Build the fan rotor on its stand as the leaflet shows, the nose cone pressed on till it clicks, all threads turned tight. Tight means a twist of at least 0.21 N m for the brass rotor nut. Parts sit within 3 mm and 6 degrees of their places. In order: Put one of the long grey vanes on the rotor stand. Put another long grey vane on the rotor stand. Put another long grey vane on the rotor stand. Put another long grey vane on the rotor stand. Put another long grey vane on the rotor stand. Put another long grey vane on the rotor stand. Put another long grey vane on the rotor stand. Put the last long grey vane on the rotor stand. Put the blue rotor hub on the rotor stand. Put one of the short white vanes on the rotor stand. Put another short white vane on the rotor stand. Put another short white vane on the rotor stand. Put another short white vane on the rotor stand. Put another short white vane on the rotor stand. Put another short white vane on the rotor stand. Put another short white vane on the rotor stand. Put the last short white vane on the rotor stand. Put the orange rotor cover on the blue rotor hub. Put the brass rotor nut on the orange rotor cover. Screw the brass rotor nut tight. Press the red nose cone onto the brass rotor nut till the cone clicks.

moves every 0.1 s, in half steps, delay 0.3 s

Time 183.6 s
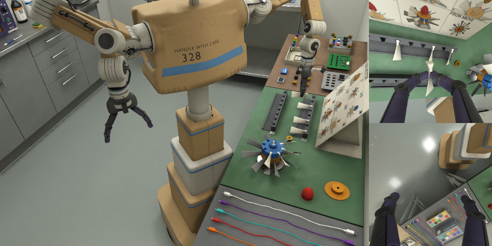C539 R445660437500600500590500543126t500426646i500574647e403567464 L627716554495597478480477405000t500506645i500491646e628605606

L424496402499478502500
L423496401499478502500e526582352
L418496401500478500500e511574318
L415498406500478500500e487546300
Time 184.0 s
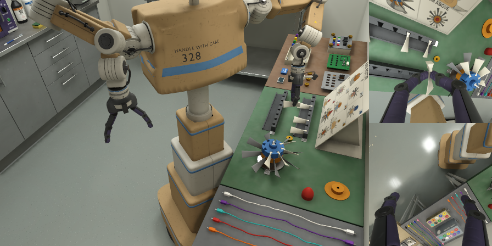C539 R446660437500600500590500543126t500426646i500574647e403567464 L611714532498597476495476403000t500506645i500491646e636616593

L410498408500478500500e463512286
L409498409500478500500e434478288
L411500413500478500500e411458312
L416502418500480500500e399454349
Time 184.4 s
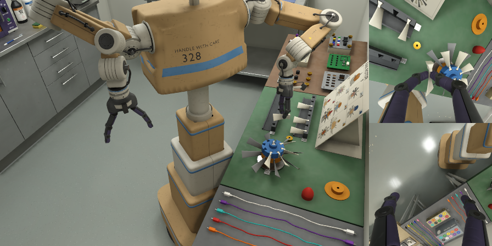C539 R446660437500600500590500543126t500426646i500574647e403567464 L591713508502597475512475404000t500506645i500491646e637631545

L422510426500482500500e402476389
L434522438499484502500e419506431
L450530454499488502500
L466536467499492502500
